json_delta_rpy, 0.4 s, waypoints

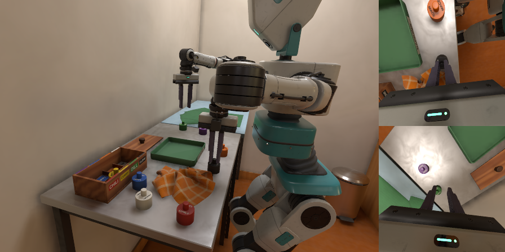R 476 -226 158, 0 0 -100, 84 54 0, 35. L 300 159 52, 0 0 -100, -98 18 0, 15. Base. Camera 310 847 396, 12 -94 -31, -99 -14 4

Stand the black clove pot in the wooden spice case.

{"left": {"position": {"x": 3.6, "y": 0.4, "z": 52.1}, "grip": 0.00}, "base": {"forward": -0.1, "left": 0.0, "turn_left": 0.0}}
